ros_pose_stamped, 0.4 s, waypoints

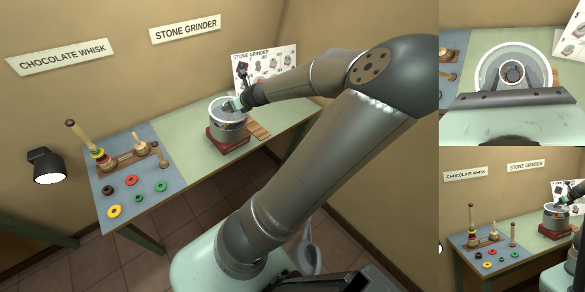R 478 -267 222, 73 7 -68, 9 -100 0, 55. Camera -4 108 700, 52 -35 -78, -55 -83 0
pose: {position: {x: 0.4775, y: -0.2667, z: 0.2219}, orientation: {x: -0.917, y: -0.043, z: -0.396, w: 0.021}}
gripper: {position: 0.0551}

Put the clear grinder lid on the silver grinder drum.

pose: {position: {x: 0.4780, y: -0.2680, z: 0.2070}, orientation: {x: -0.917, y: -0.043, z: -0.397, w: 0.020}}
gripper: {position: 0.0450}
